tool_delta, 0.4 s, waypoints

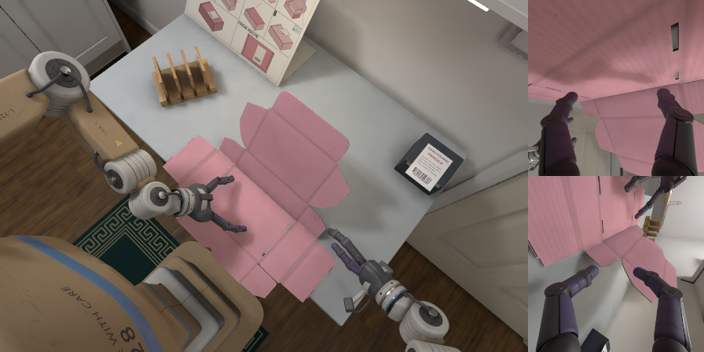R 192 734 107, -52 47 72, -32 -88 34, 51, tips 0 -34 146, 0 34 147. L -43 795 210, 69 70 17, -25 2 97, 121, tips 0 71 147, 0 -67 148. Base. Camera 1670, 4 94 34, 100 -4 0

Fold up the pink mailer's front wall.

R562503481511514435483t500510498i500487498 L496505506495518493505t500504499i500493499 B500500500
